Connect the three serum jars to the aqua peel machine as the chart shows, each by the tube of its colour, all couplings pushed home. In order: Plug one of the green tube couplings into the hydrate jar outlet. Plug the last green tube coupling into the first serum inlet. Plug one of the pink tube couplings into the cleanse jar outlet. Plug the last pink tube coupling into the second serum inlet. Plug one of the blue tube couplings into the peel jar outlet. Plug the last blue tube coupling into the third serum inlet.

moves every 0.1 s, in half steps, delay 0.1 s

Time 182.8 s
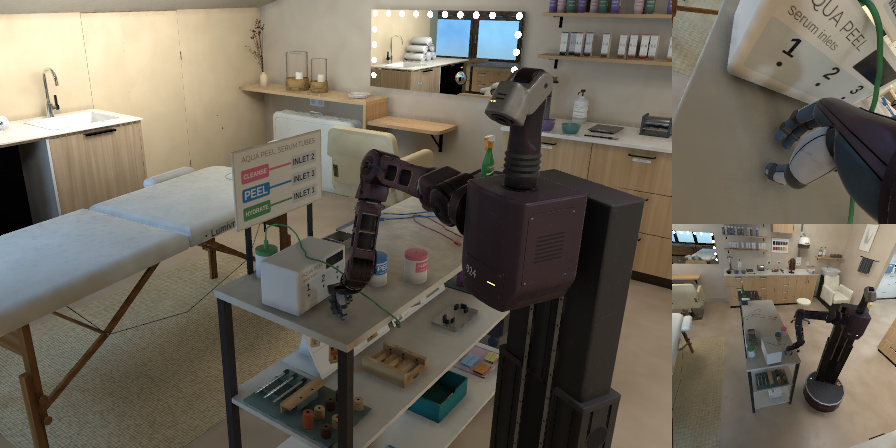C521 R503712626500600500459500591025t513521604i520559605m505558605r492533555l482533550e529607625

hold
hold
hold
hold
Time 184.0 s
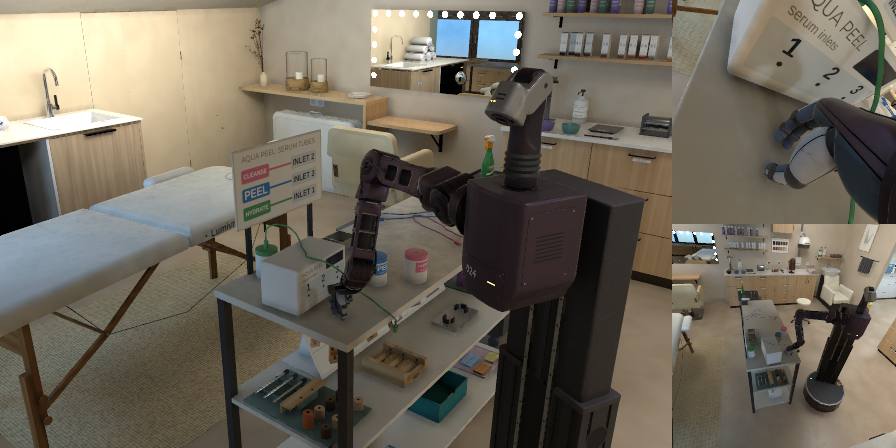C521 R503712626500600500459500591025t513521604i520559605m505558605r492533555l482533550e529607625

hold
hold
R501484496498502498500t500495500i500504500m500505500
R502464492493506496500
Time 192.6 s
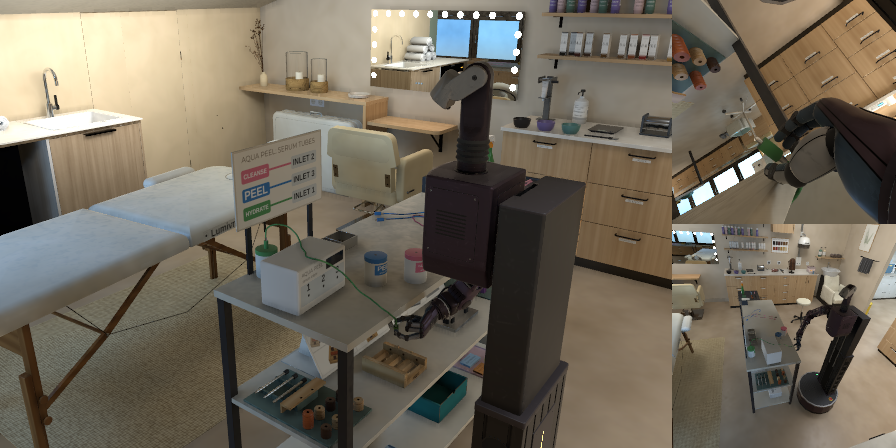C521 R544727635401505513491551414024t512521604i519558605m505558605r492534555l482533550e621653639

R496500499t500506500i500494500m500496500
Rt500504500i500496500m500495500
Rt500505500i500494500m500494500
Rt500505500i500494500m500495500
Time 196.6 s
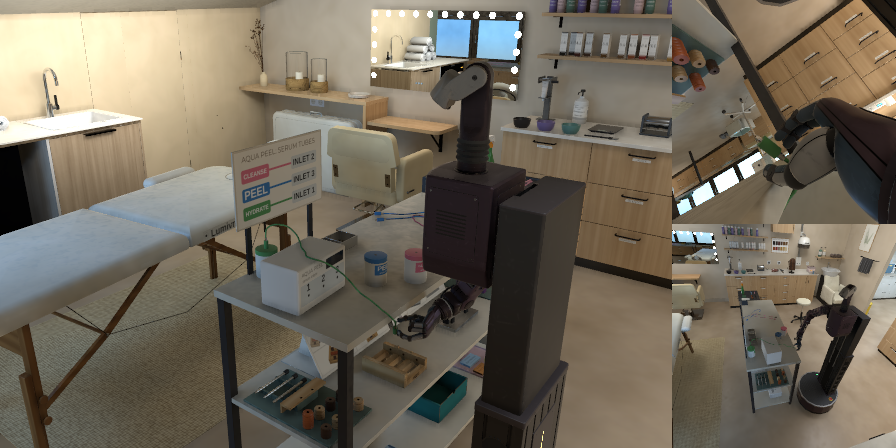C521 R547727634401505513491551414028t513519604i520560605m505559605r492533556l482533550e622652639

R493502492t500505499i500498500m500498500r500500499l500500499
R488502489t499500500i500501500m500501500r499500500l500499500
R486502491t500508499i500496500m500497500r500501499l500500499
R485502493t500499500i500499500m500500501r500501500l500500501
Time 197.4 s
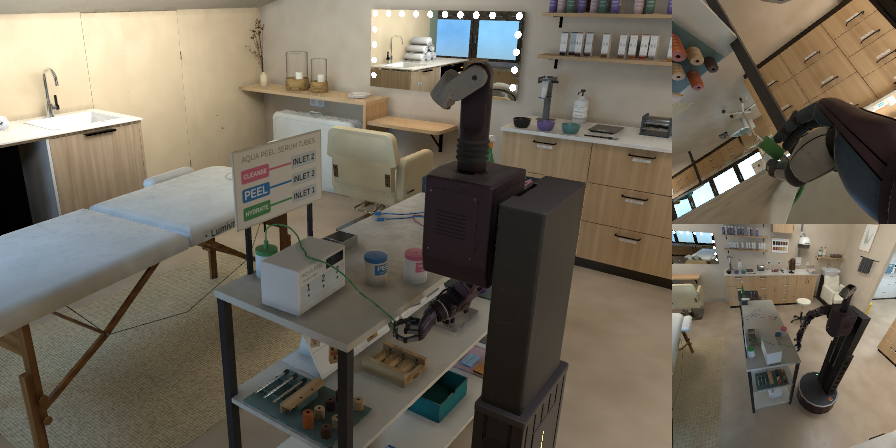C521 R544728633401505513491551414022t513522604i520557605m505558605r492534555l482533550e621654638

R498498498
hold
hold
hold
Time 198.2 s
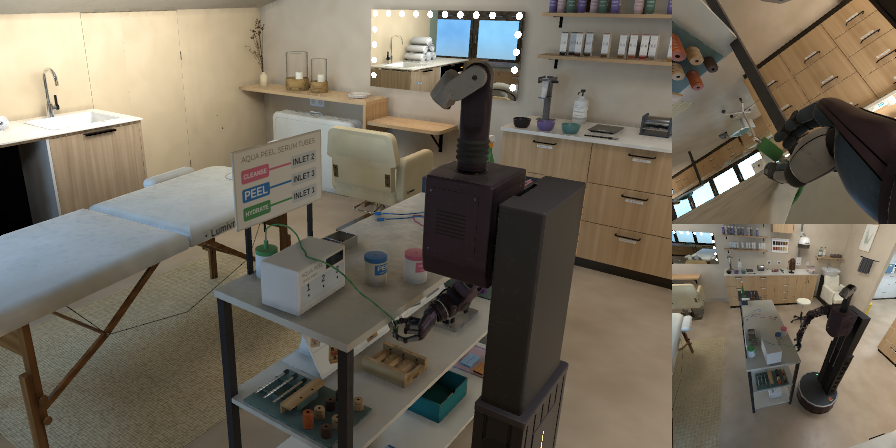C521 R544727633401505513491551414025t513521605i520558605m505558605r492534556l482533551e621653639

hold
hold
hold
hold
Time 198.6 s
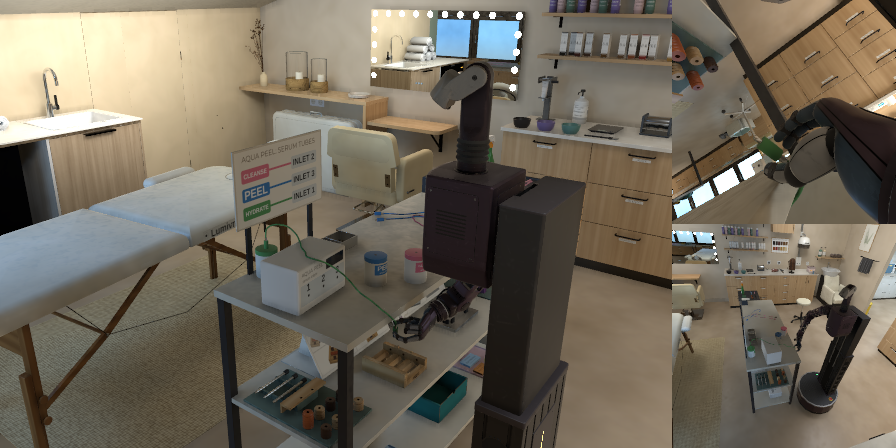C521 R544727633401505513491551414025t513521605i520558605m505558605r492534556l482533551e621653639

Rt500503500m500499500
R500500500t500507498i500497499m500497499r500500498l500500498
Rt500506500i500496500m500495500r500500499l500500499
hold
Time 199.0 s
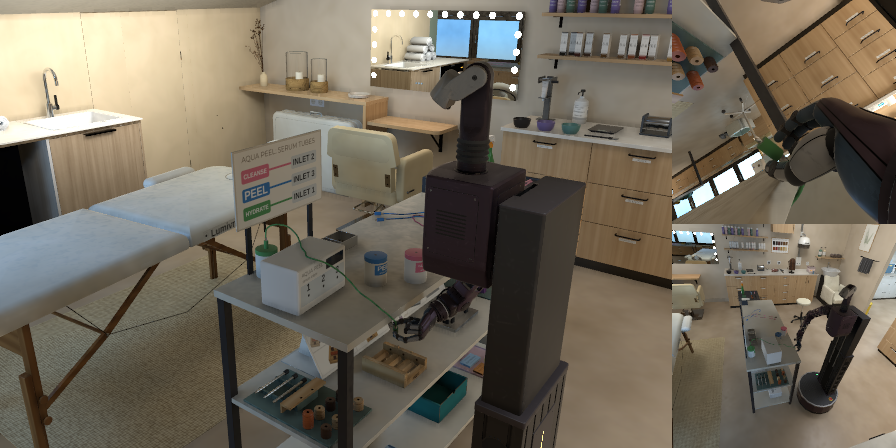C521 R544727633401505513491551414017t513526604i520556605m505556605r492534555l482533549e621653639

Ri500497501m500496501r500500501
Rt500503500i500496500m500496500
Rt500505500i500495500m500495500
Rt500503500i500494500m500495500
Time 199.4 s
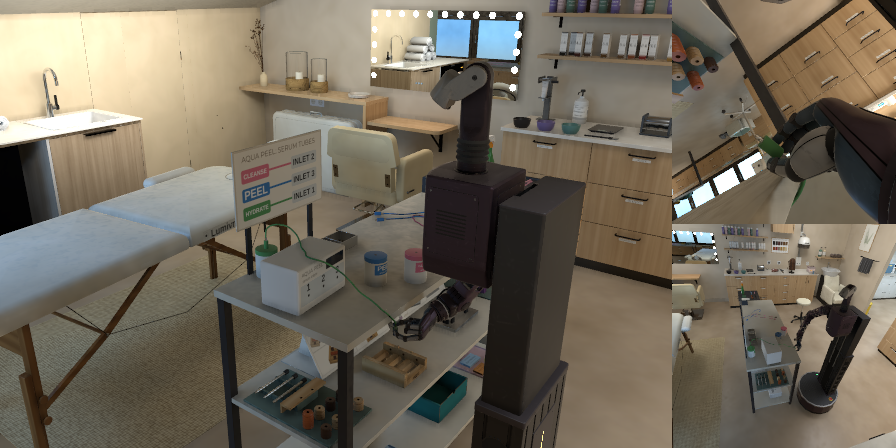C521 R544727633401505513491551414011t513528605i520552606m505550605r492534555l482533549e621653639

Rt500500499i500499500m500495500
Rt500505498i499498499m500499499
Rt501511497i499497498m500498498r500500499
Rt501513496i499495498r500500497l501500498
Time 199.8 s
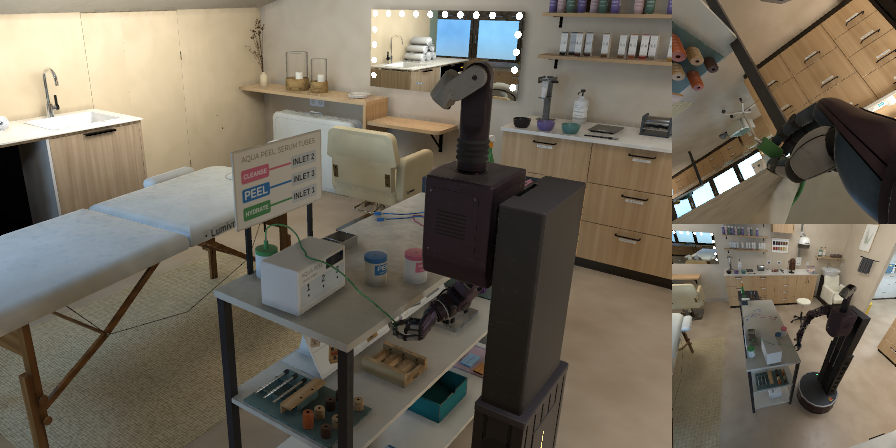C521 R544727633401505513491551414010t512528604i520552605m506550605r492534555l482533549e621653639

Rt501511497m499496498
hold
Ri499494498r500500498l501500498
Rr500500498
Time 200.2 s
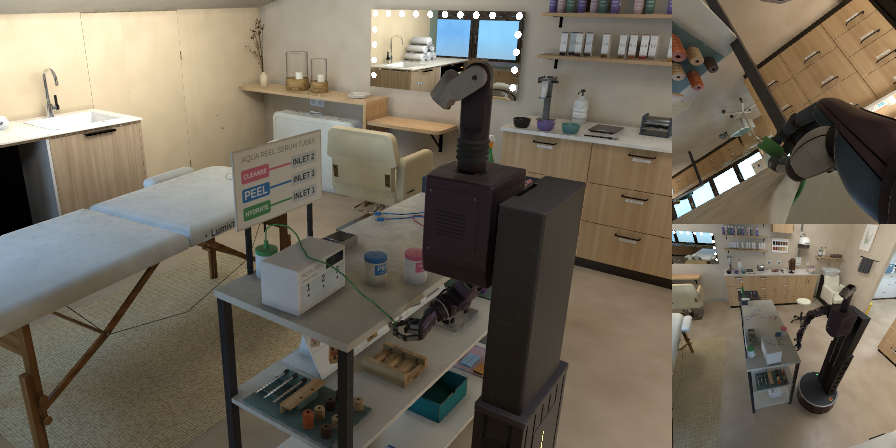C521 R544727633401505513491551414009t512529604i520552605m505549605r492534552l483533547e621653639

hold
Rr500500498l500500498
Rt502516494i499491497m500493497r500500498
Rt503520493i498489497m500491496r500500498
Rr500501498l500501499
Rl500501499
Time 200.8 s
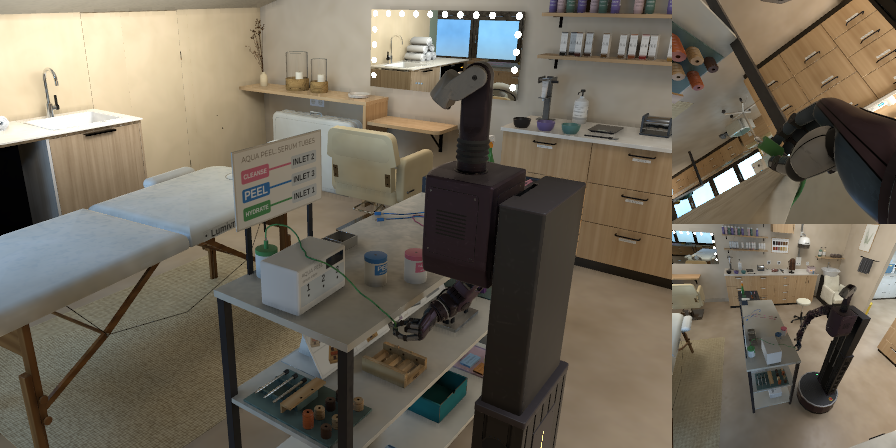C521 R544727633401505513491551414008t512529604i520551606m505549605r492534549l483533545e621653639

Ri498489496
hold
Rr499501499l500501499
R500498498
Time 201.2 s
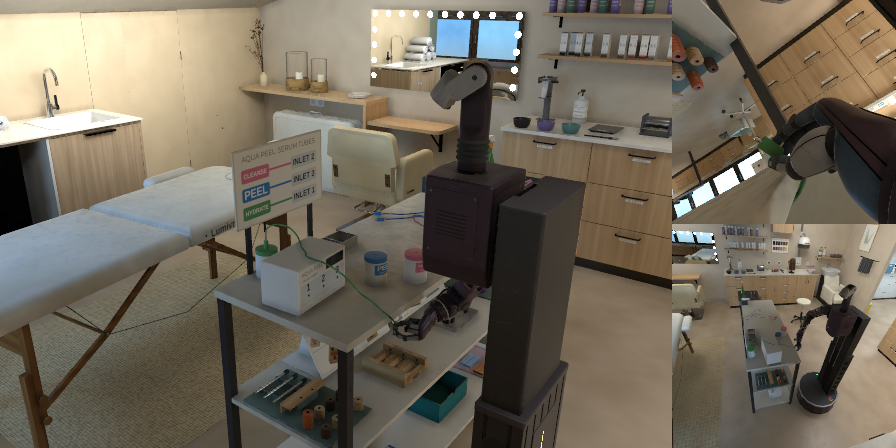C521 R544727633401505513491551414008t512529605i520551606m505549605r492535548l482534544e621653639

R505496495
R512490490
R517480485
R517464485502500500500
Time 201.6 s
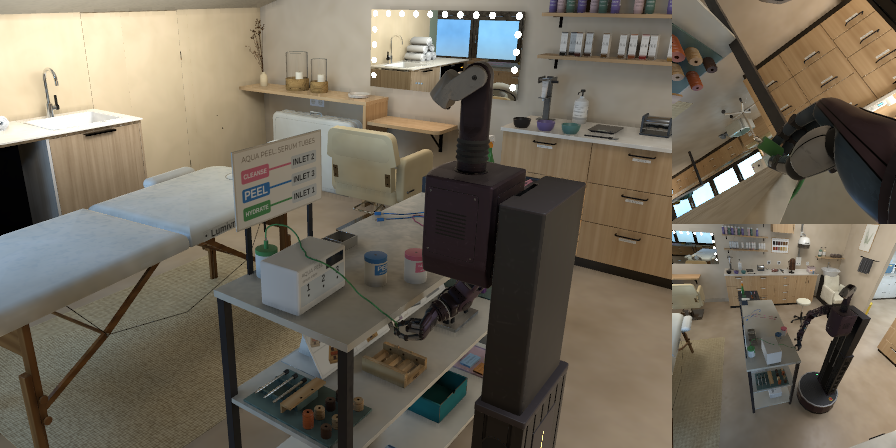C521 R546725631401505513491551414008t512529605i520551606m505549605r491535547l482535543e624651639

R509446488504496501500
R498430489508490500500
R486418491516482499500
R473416490523474499500t502521492r500501499
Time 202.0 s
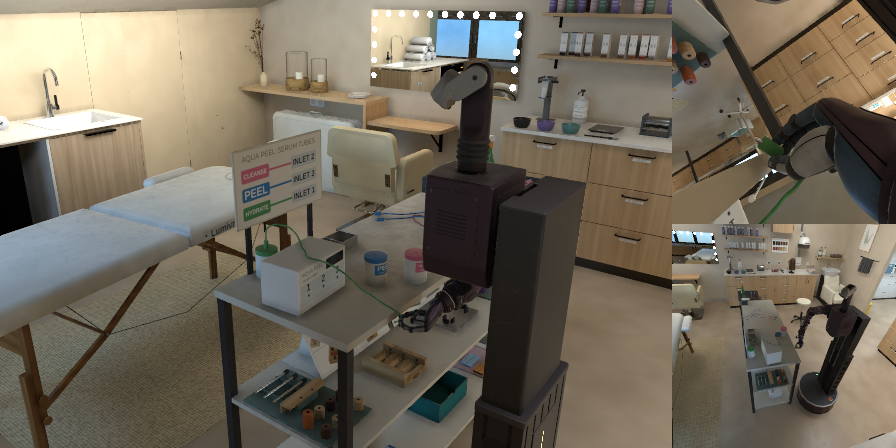C521 R546713629400505507497556417008t512529605i520551606m505549605r491535547l482535543e629641643

R463430492531464500500
R454450496535458499500
R449470501539456498500
R442478504541454499500
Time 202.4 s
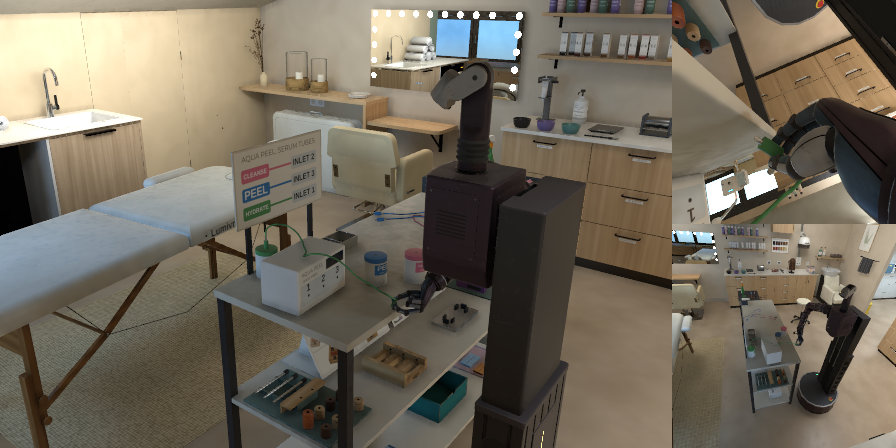C521 R539702627401506486514571431008t512530605i520551606m505549605r491536547l482535543e623632651

R440482506543452499500
R440482504543450499500e427482534
R440484504544450497500
R438486501546452497500
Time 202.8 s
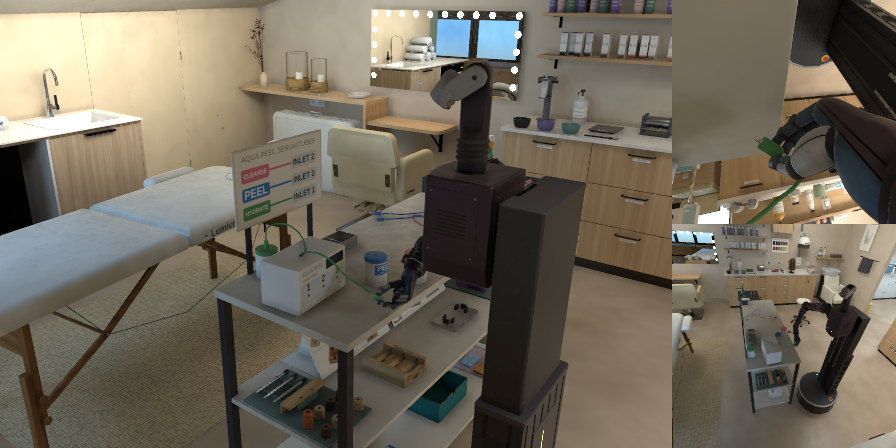C521 R527699627413517454534588467008t512530605i520551606m505549605r491536547l482535543e610629657

R438492495546452497500
R438498485545452499500
R438504476544452497500
R439508471544452497500
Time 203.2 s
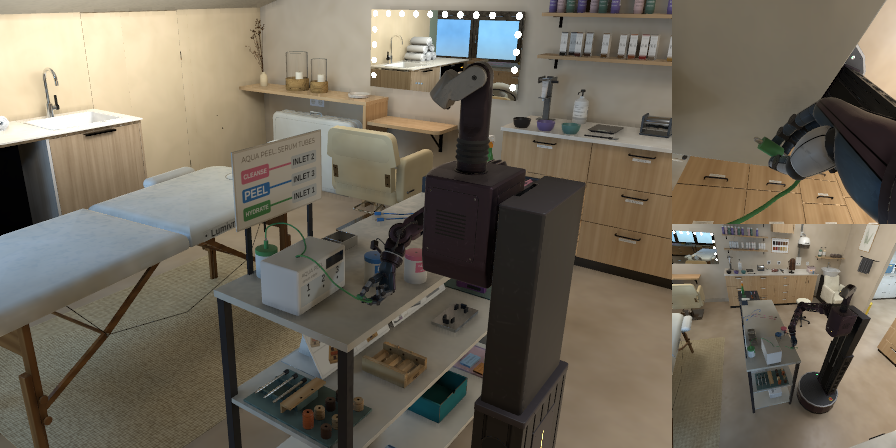C521 R517699625429532437539592502008t512530605i520551606m505549605r491536547l482535543e593627660

R439510471544452497500
R443508471541456499500
R454506476533464499500
R467504481523474499500
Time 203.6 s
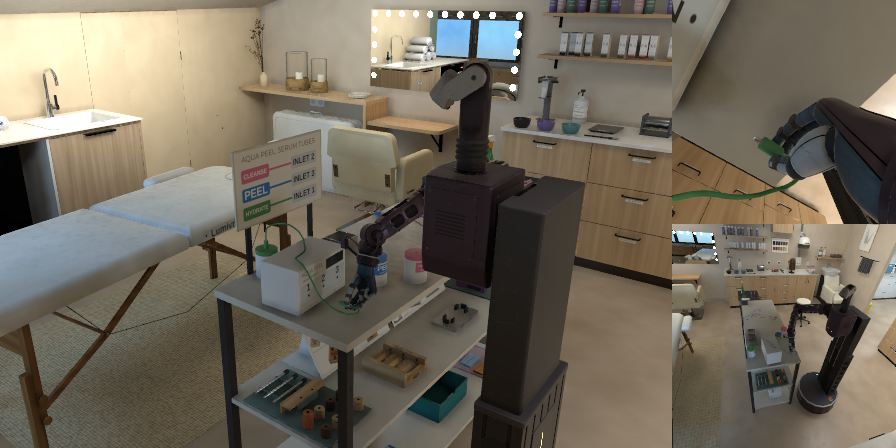C521 R506701620451552430534585539008t512530605i520551606m505549605r491536547l482535543e575627659

R484504488512486501500
R495500495
hold
hold
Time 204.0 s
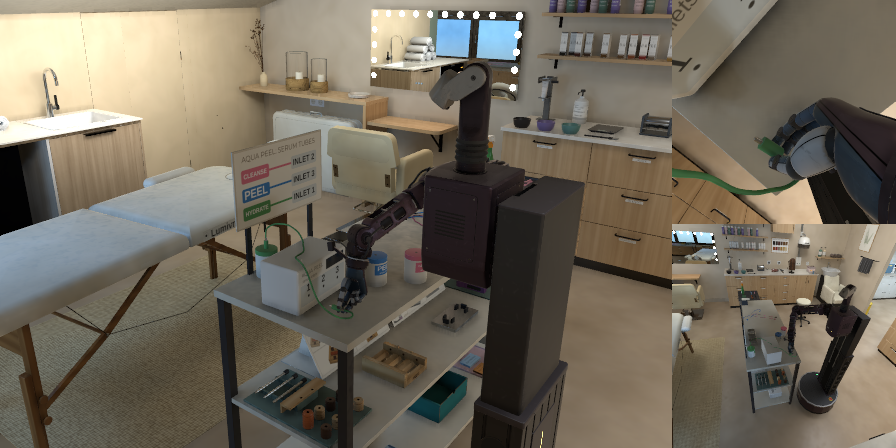C521 R503702618457557430530582549008t512530605i520551606m505549605r491536547l482535543e571627658

hold
hold
hold
R501500496
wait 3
R494500509
R489500522
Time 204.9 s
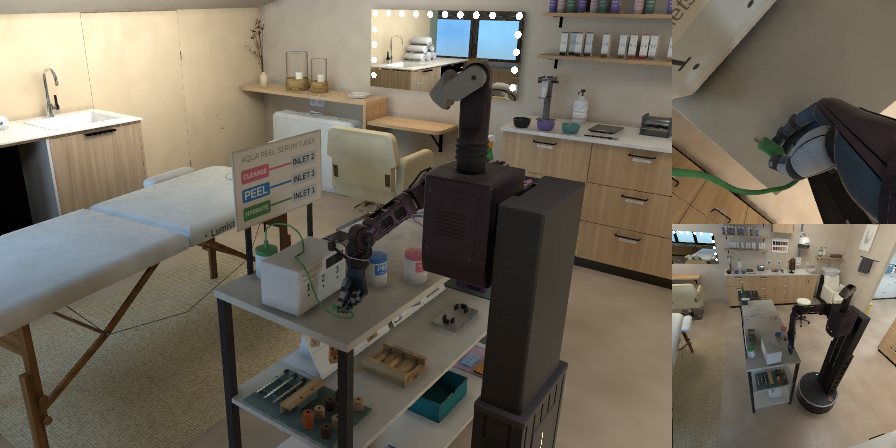C521 R503702618457557430530582549008t512530605i520551606m505549605r491536547l482535543e571627658

R485498530
R488498528
R492498517
hold
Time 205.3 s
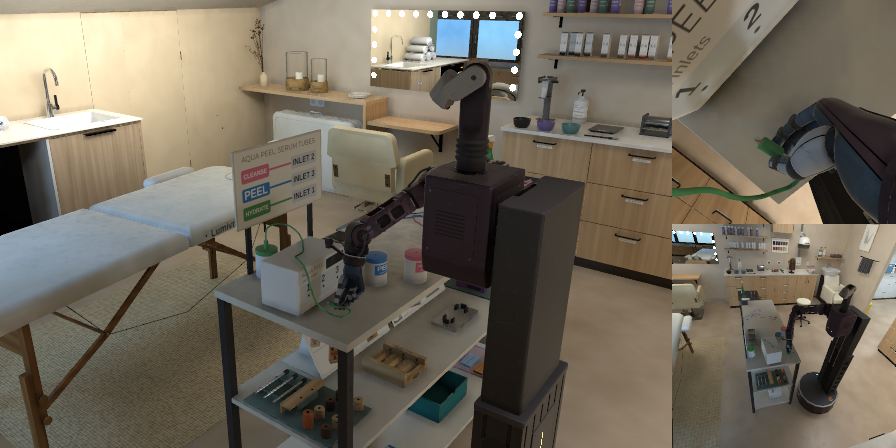C521 R501702624457557430530582549008t512530605i520551606m505549605r491536547l482535543e571627658

hold
R500500498
hold
R493500503500504498500
R482498508499508496500
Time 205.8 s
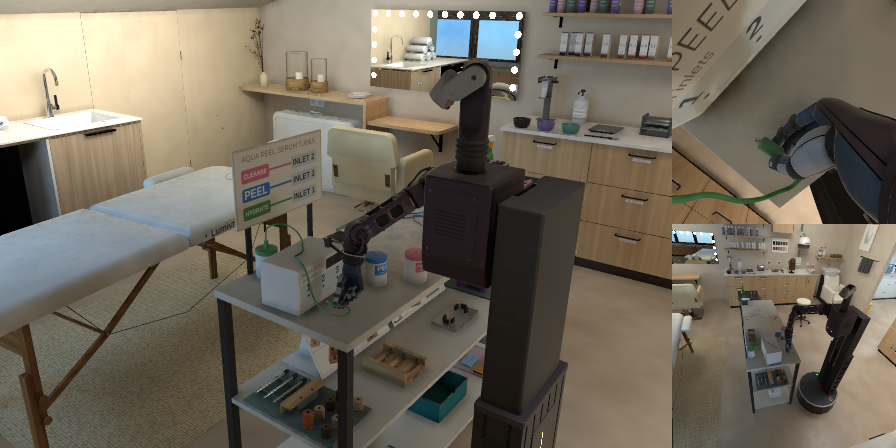C521 R500702625456557431531582548008t512530605i520551606m505549605r491536547l482535543e570627658

R470496516497510493500
R463496519495512493500
R461496520495514493500e468498489
R463496519497514493500e468496489
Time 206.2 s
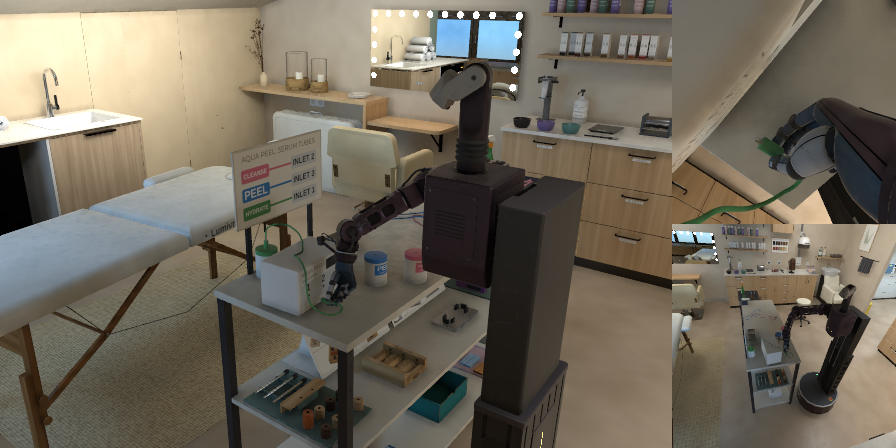C521 R493702629453557433539582542008t511530605i520551606m505549605r491536547l482535543e565627656

R470496516499510496500
R477500511
R484500509
R488498508
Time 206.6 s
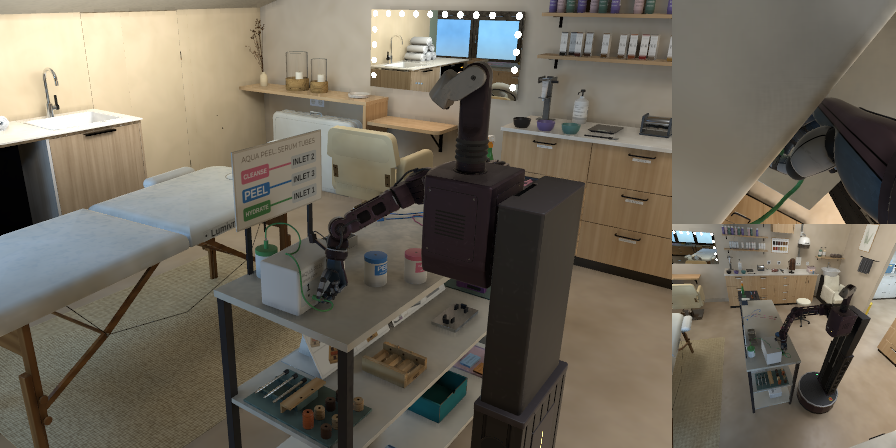C521 R488702632452558434542581541008t511530605i520551606m505549605r491536547l482535543e561627654

R491498506
R491498504
R489500504
R489498504
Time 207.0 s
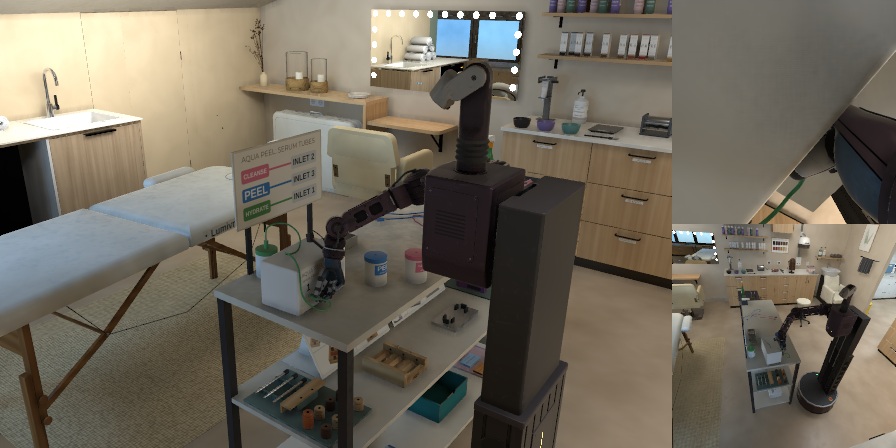C521 R487702633452558434542581541008t510530604i520551606m505550605r491536547l482535543e559628653

R489498504
hold
hold
R478496510
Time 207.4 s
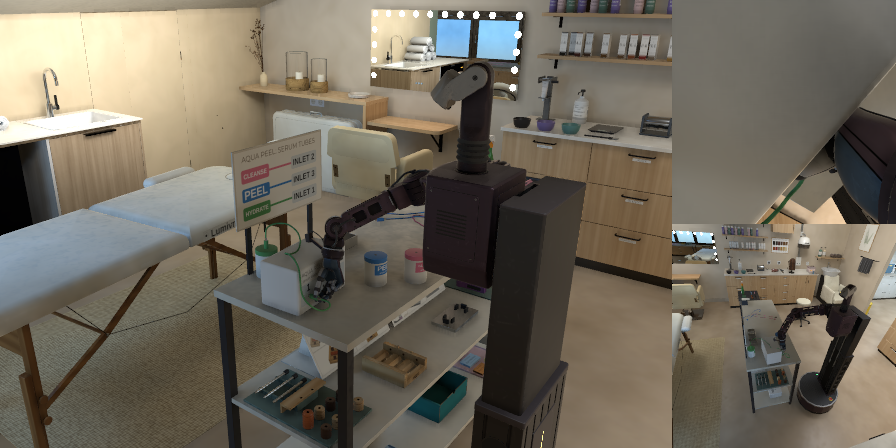C521 R487702633452558434542581541008t510530604i520551606m505550605r491536547l482535543e559628653

R468494514
R473492511
R485492505
R491494502
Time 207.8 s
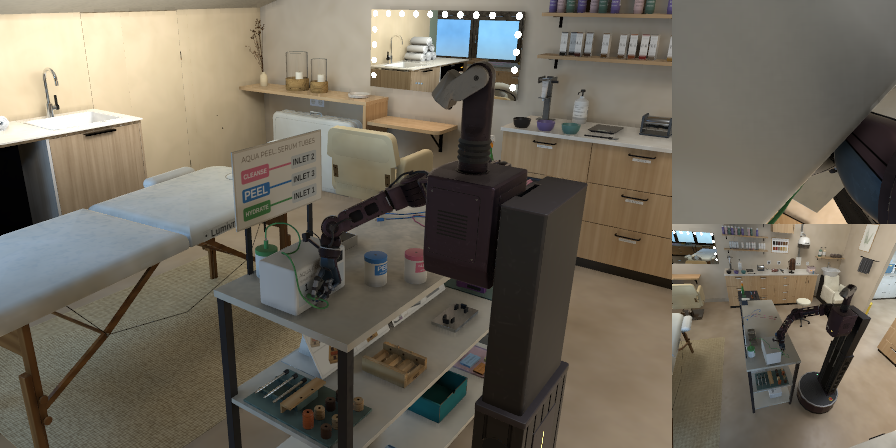C521 R485701634453558434542581541007t509532604i520552606m505551606r491536547l482535543e556628652

hold
hold
R491496504
hold
hold
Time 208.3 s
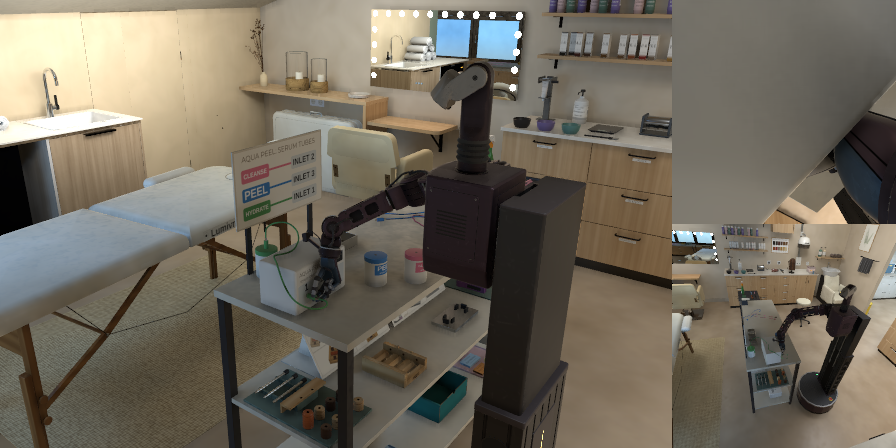C521 R485701634453558434542581541007t509531604i520552606m505551606r491536547l482535543e557628652

R489494502
R488494499
R488496499
R487498501
R487496503
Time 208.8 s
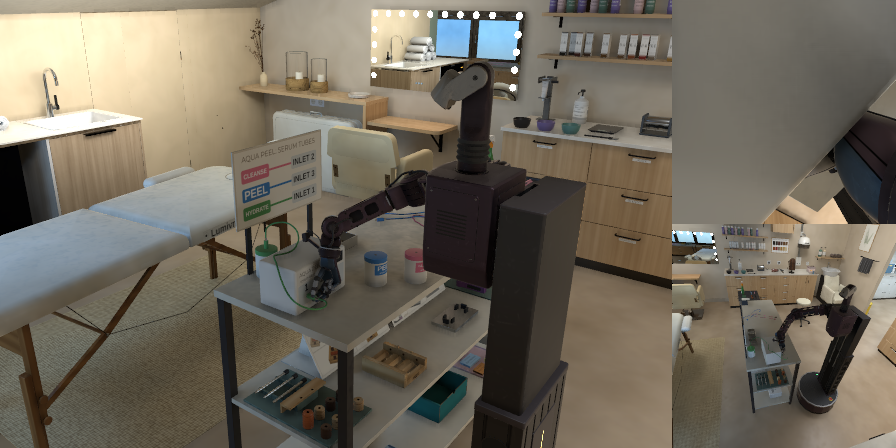C521 R485701634453558434542581541008t509532604i520552606m505551606r491536547l482535543e556628652

R489490506
R489490504
R487494503t504518493i499487496
R475496511
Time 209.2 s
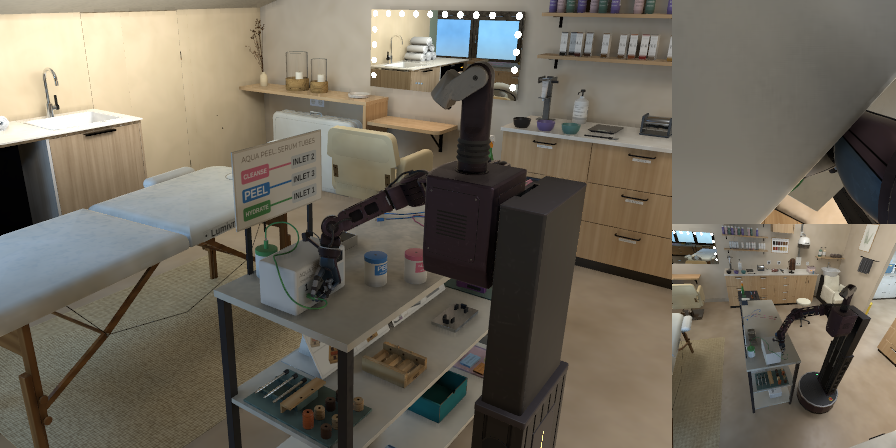C521 R485701634453558434542581541008t510532604i520553606m505551606r491536547l482535543e556628652

R465496519
R470494516t506518493m500488495
R486494507
hold
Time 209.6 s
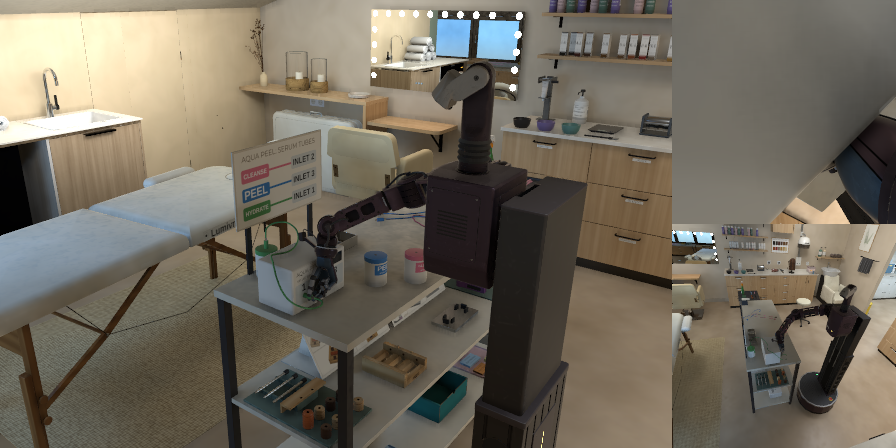C521 R482701634452558434542581541008t510531604i521552606m505551606r491536547l482535543e554629650

hold
hold
R498498502500500500500t502510497i498494498m500494498
R501500496t499500500i500499500m500499500
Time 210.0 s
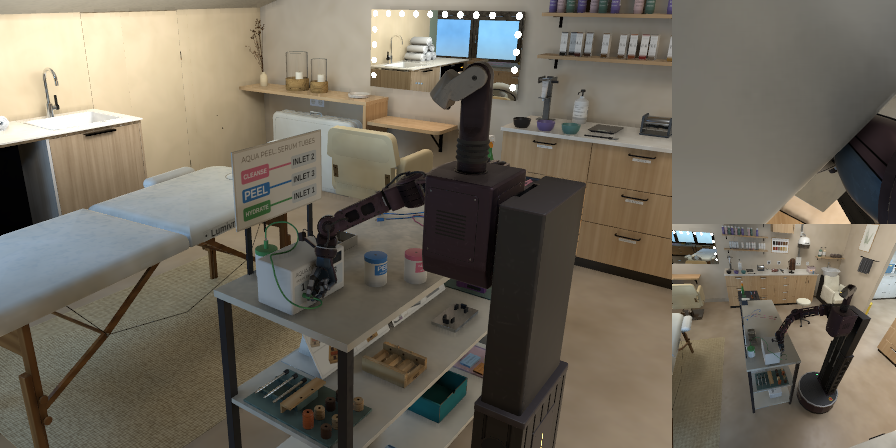C521 R482701634452558434542581540008t511531604i521552606m506551606r491536547l482535543e554629651

R503500497t500498500i500502500m500502500
Rt500496500i500504500m500504500
Rt501490499i500509499m500510499r500500501l500500501
R504496499t502490499i499506499r500497503l501498502
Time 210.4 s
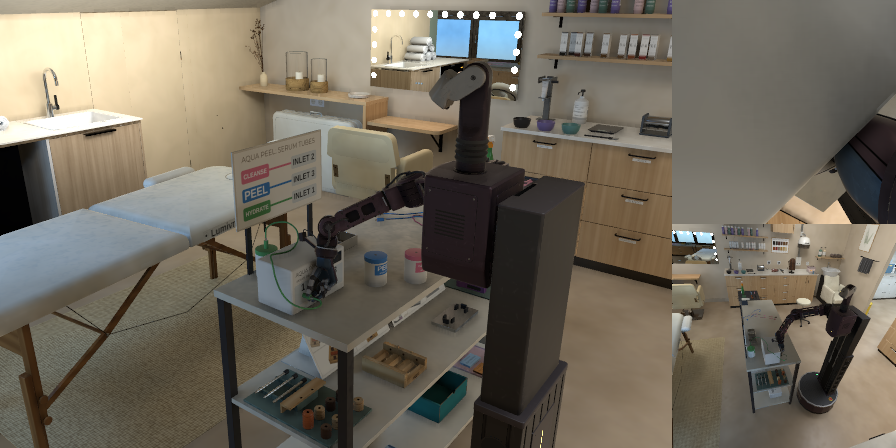C521 R482701634452558434542581541017t511526605i521556606m506555606r491536547l482535543e555628651

R512490503t502490499i499503499m500504499r500498505l500498504
R525482507t501497500i499499500m500499500r500499503l500499503
R550474505t501500501r500500502l500500502
R572468497t500502501r500501503l500501503
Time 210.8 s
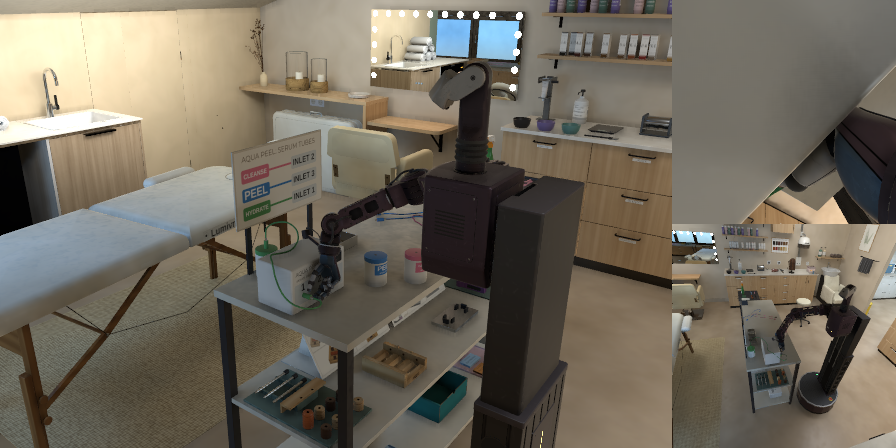C521 R487698636452558434542581541028t512518604i520559606m506559605r492534551l482533547e560626654

R574470489
R563478485l500500501
R535488487r500500502l500500501
hold
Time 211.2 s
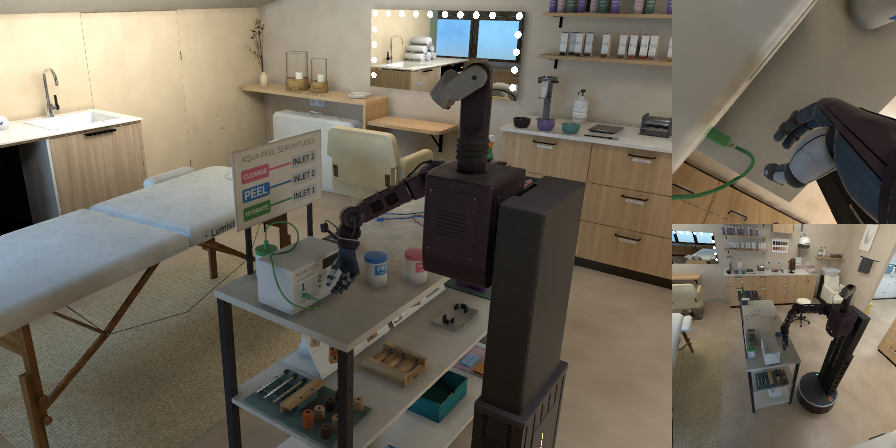C521 R499694634452558434542581541026t512520605i520559606m506558605r492535554l482534549e572622659

hold
Rr500499501
Rl501499500
R500496498498504500500
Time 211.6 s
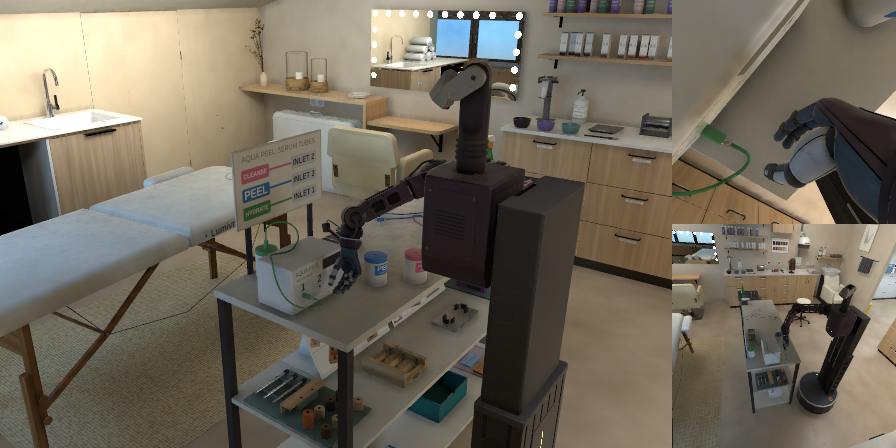C521 R499694634452558434542581541026t512520605i520559606m506558605r492534556l482534549e572622659

R502492498497514497500
R504482501493528492500l500500501
R504470501488544489500e515480507
R506462499484558486500e521478509
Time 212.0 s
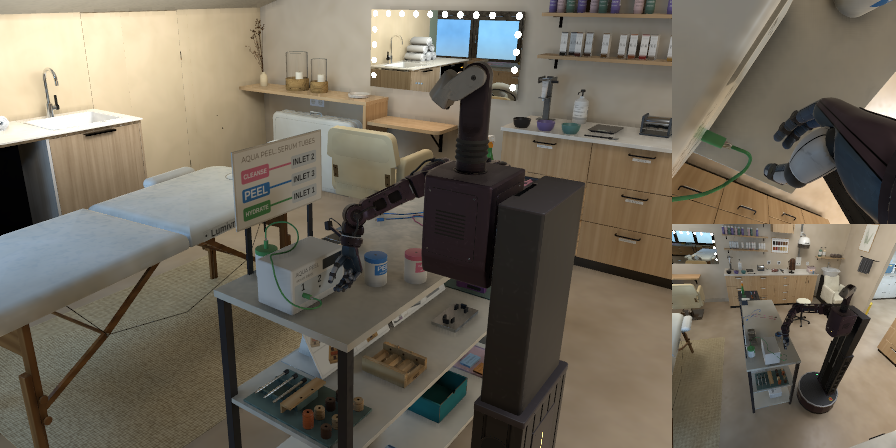C521 R499691634443557440551581528026t512520605i520559606m506558605r492534556l482533550e573620660

R508460500481566484500e523478509
R506460501479568481500e519478508
R506462501479568481500
R504464501479568481500
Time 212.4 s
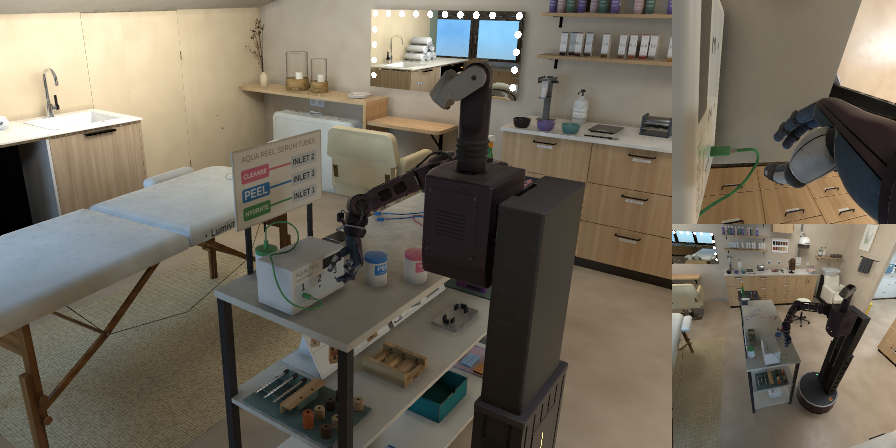C521 R500682636426559466566574485026t512520605i520559606m506558605r492534556l482533550e577616662

R504466501479566481500
R504470501478566479500
R503472503478566479500
R503474503478568479500
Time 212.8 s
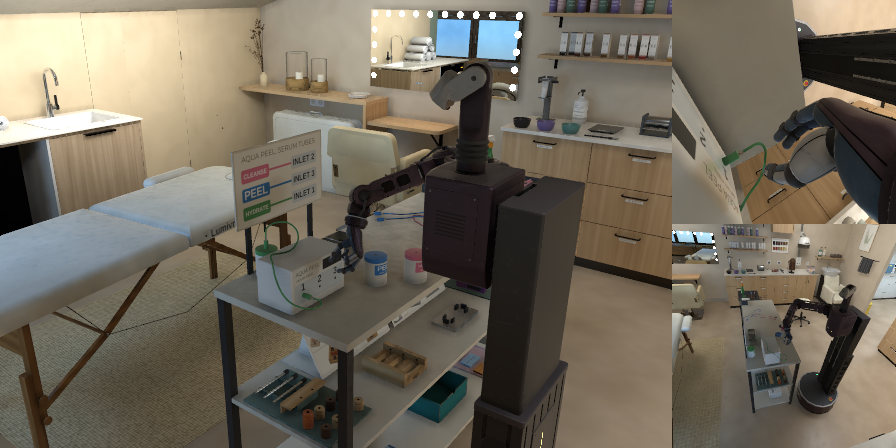C521 R501677637425565489561562450026t512520605i520559606m506558605r492534556l482533550e580613663

R503476503478566479500
R502478502476566479500
R501482504476566479500
R501486506476566479500e506488501
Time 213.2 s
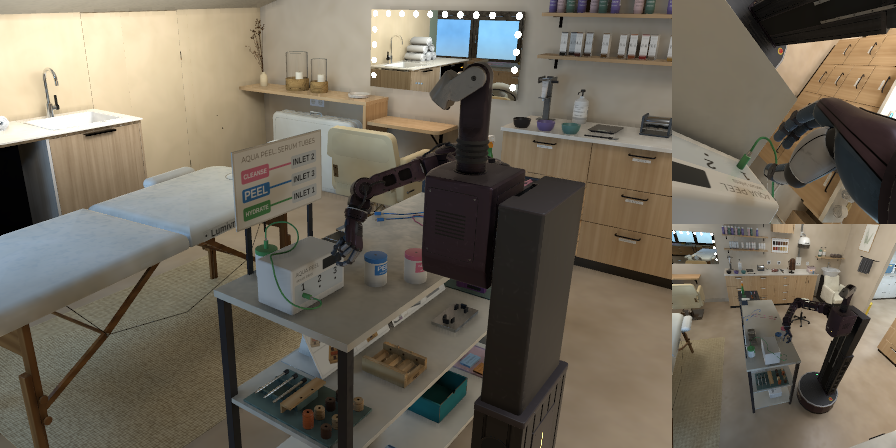C521 R502673640437577512534541415026t512520605i520559606m506558605r492534556l482533550e581611663

R501490506476566479500e504488501
R500494508474566478500e504490501
R502500509474566478500e504494501
R502504511474562478500e504498501
